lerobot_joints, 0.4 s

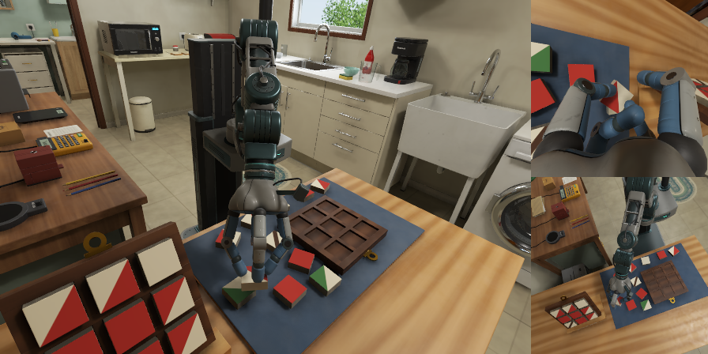R joints 22 8 22 102 2 19 91, 677 -351 89, 50 -34 -80, -54 -84 1, 27, tips 0 -20 157, 51 0 157, 0 26 161, 23 0 99. Torso joints 528. Base. Camera 970 -569 494, -68 52 -51, 58 81 6
{"j1.pos": 22.5, "j2.pos": 8.1, "j3.pos": 22.0, "j4.pos": 102.2, "j5.pos": 2.1, "j6.pos": 18.9, "j7.pos": 90.7, "grip.pos": 17, "thumb_x.pos": 0.0, "thumb_y.pos": -20.1, "thumb_z.pos": 156.5, "index_x.pos": 51.4, "index_y.pos": 0.0, "index_z.pos": 157.5, "middle_x.pos": 0.0, "middle_y.pos": 25.9, "middle_z.pos": 160.5, "ring_x.pos": 23.4, "ring_y.pos": 0.0, "ring_z.pos": 98.7, "t1.pos": 528.5, "forward.pos": 0.0, "left.pos": 0.0, "turn_left.pos": 0.0}

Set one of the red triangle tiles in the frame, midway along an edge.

{"j1.pos": 30.5, "j2.pos": 8.0, "j3.pos": 17.1, "j4.pos": 109.8, "j5.pos": -13.9, "j6.pos": 18.1, "j7.pos": 74.6, "grip.pos": 7, "thumb_x.pos": 0.0, "thumb_y.pos": -11.5, "thumb_z.pos": 152.6, "index_x.pos": 51.4, "index_y.pos": 0.0, "index_z.pos": 157.4, "middle_x.pos": 0.0, "middle_y.pos": 12.5, "middle_z.pos": 155.2, "ring_x.pos": 23.3, "ring_y.pos": 0.0, "ring_z.pos": 98.7, "t1.pos": 528.5, "forward.pos": 0.0, "left.pos": 0.0, "turn_left.pos": 0.0}
